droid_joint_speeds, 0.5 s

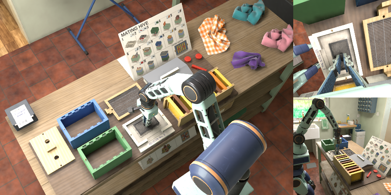R joints 0 29 10 119 -8 33 -76, 446 63 926, 0 1 -100, 100 1 0, 11. Torso joints 405. Base. Camera -152 502 2403, 42 -30 -86, -56 -83 2

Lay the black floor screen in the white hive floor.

[0.00, 0.01, 0.00, 0.00, 0.00, -0.02, 0.00, 1.00, 0.000, 0.000, 0.000, 0.000]
